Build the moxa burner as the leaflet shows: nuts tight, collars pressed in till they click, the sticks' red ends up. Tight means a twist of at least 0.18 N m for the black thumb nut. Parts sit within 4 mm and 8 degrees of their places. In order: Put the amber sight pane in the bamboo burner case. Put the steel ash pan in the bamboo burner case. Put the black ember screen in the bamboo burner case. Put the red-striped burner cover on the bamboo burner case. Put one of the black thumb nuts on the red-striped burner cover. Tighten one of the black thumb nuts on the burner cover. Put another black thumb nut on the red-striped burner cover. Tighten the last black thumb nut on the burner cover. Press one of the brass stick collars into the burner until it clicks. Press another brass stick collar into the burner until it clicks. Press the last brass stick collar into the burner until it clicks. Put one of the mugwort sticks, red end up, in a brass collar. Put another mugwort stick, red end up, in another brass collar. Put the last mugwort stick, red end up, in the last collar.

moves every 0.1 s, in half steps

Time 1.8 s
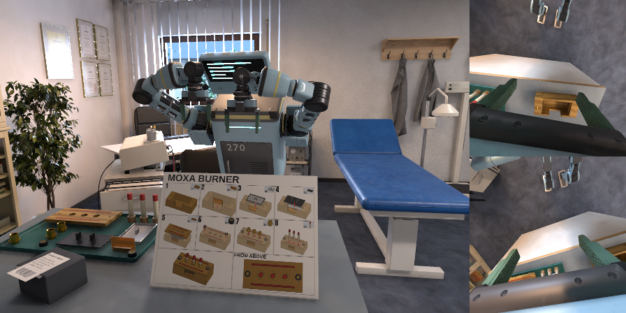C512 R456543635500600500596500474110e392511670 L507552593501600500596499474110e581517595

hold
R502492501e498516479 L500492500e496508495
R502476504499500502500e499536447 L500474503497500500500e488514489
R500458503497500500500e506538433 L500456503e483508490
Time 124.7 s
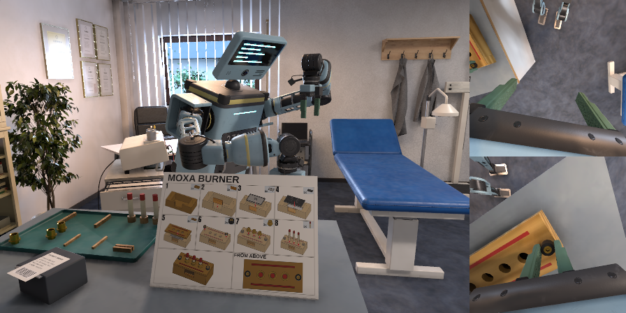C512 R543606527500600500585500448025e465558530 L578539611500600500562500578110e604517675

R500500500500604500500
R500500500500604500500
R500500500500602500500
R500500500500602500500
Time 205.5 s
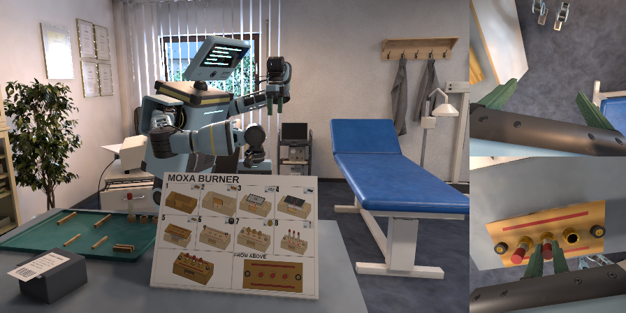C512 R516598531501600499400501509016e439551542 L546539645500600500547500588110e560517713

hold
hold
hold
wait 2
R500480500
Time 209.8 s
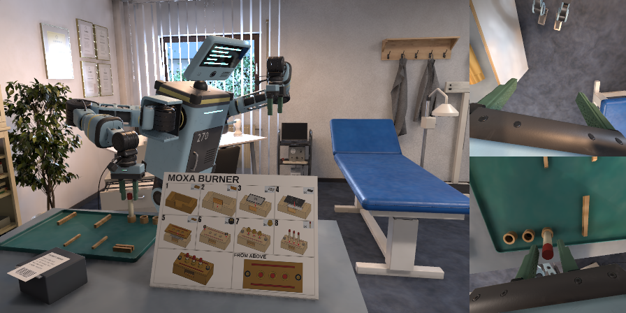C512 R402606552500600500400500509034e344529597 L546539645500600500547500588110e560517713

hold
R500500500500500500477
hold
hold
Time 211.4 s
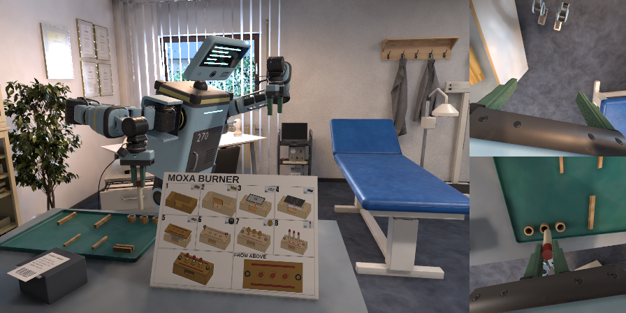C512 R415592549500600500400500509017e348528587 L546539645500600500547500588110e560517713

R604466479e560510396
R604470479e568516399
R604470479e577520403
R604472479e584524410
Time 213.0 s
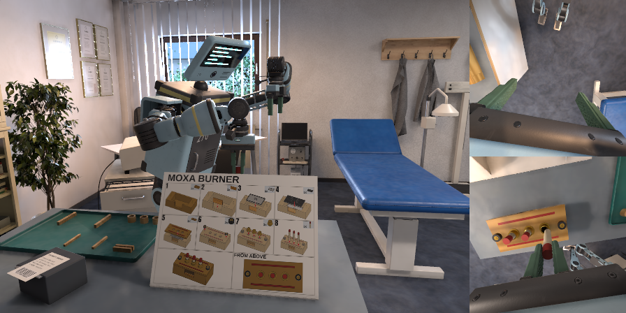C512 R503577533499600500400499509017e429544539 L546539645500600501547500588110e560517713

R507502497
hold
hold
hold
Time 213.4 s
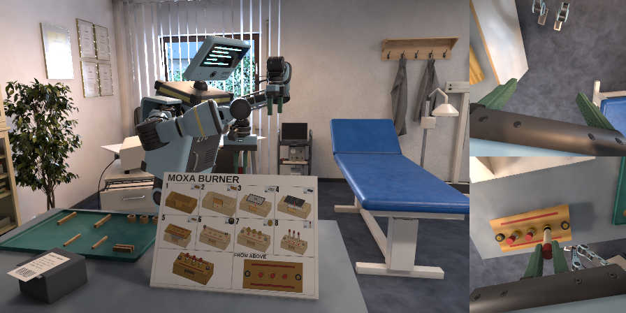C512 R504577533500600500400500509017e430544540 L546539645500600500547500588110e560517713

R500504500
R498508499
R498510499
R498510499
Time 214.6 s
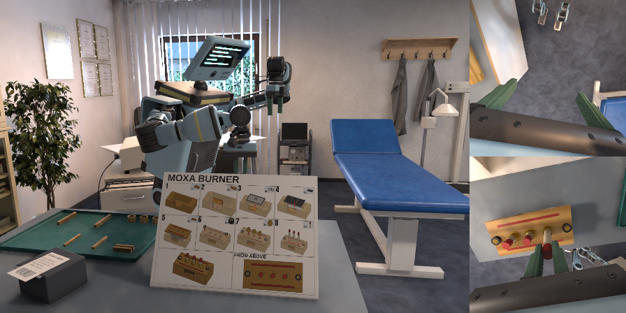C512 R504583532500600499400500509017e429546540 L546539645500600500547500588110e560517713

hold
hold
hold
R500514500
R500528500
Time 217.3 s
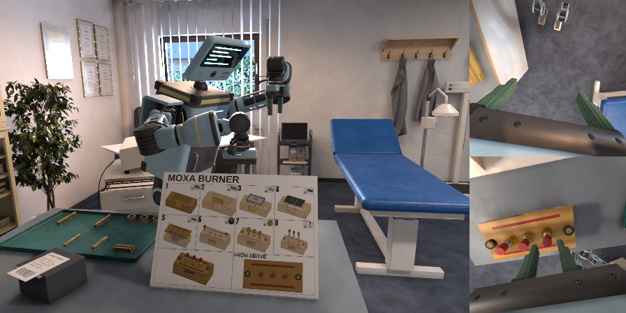C512 R503586533500600499400501509041e428547540 L546539645500600500547500588110e560517713

R471418506500500500537e482466497
R451420509
R437430512502500501511
R428446515
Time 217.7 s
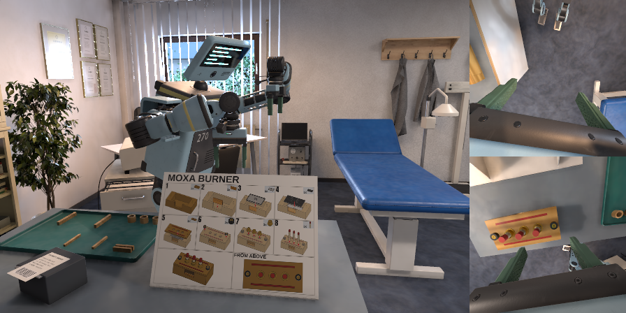C512 R493570534501600499400501509080e421541539 L546539645500600500547500588110e560517713

R423458514
R435472512
R453484511
R475494507
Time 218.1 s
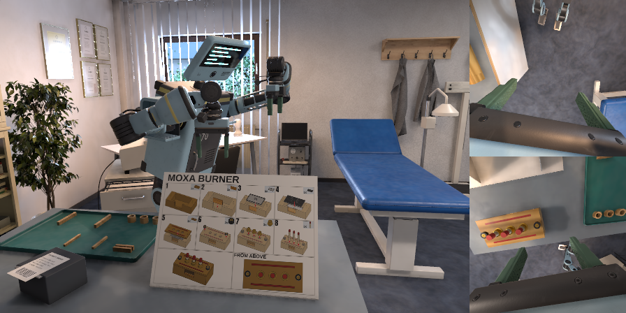C512 R479563537500600499400501509080e408539540 L546539645500600500547500588110e560517713

hold
hold
R501500498
hold
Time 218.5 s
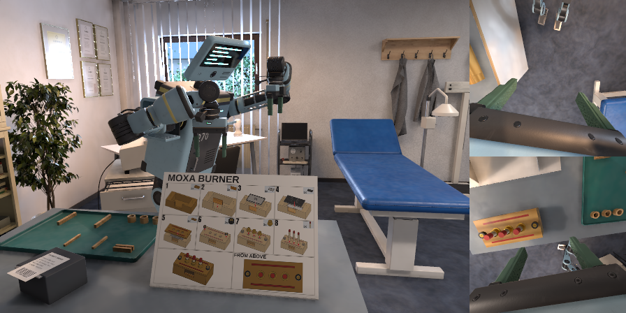C512 R479563537500600500400500509080e408539540 L546539645500600500547500588110e560517713

hold
hold
hold
hold
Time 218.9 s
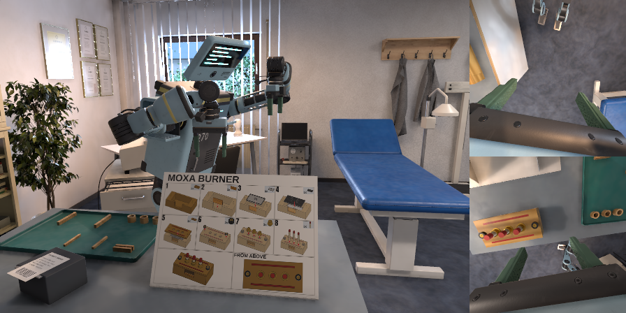C512 R479563537500600500400500509080e408539540 L546539645500600500547500588110e560517713

hold
hold
hold
hold
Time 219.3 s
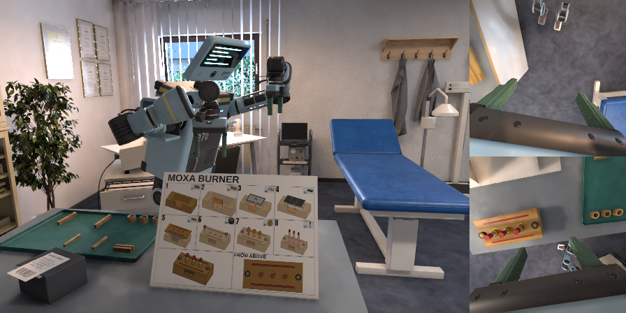C512 R479563537500600500400500509080e408539540 L546539645500600500547500588110e560517713

done
